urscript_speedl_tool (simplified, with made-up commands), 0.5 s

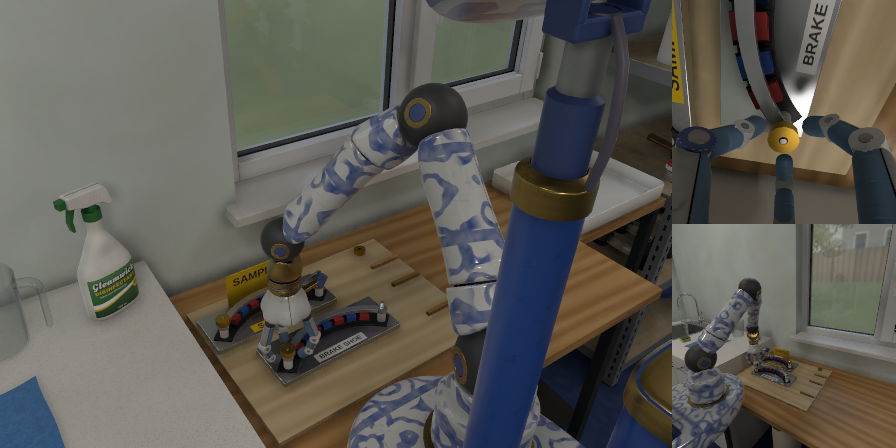R -82 825 822, 0 100 0, 28 0 -96, 40, tips 0 -28 147, 24 14 146, -24 14 146. Base. Camera 905, 1 55 83, 100 -1 0

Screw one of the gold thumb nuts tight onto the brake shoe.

speedl(in_tool([0.001, -0.001, 0.000, 0.02, 0.00, -1.58]), a=5)
rq_move(183)
set_thumb([0.000, 0.000, 0.000])
set_index([0.000, 0.000, 0.000])
set_middle([0.000, 0.000, 0.000])
set_base([0.000, 0.000, 0.000])
